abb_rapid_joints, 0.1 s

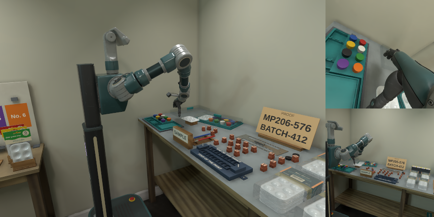R joints 121 20 -146 104 33 13 75, 504 53 89, 1 19 -98, 29 94 18, 96, tips 16 -31 112, 21 124 112, 4 124 113, -12 125 109, -29 121 89. Torso joints 629. Base. Camera -199 -1186 488, 42 87 -25, 90 -44 -4
MoveAbsJ [121.2,20.0,-145.9,104.4,33.0,13.1,74.8], vmax, fine, tool0;
g_MoveTo 96.0;
Set_thumb [15.5,-31.2,111.8];
Set_index [20.8,124.0,112.0];
Set_middle [4.0,124.4,113.4];
Set_ring [-12.4,125.3,109.3];
Set_little [-29.5,120.7,88.6];
Set_torso [629.4];
Set_base [0.0,0.0,0.0];

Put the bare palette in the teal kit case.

MoveAbsJ [120.4,19.0,-147.2,95.6,15.3,24.8,86.0], vmax, fine, tool0;
Set_thumb [15.4,-31.4,111.6];
Set_index [20.8,124.1,111.9];
Set_middle [3.9,124.4,113.0];
Set_ring [-12.5,125.2,109.3];
Set_little [-29.7,120.5,88.7];
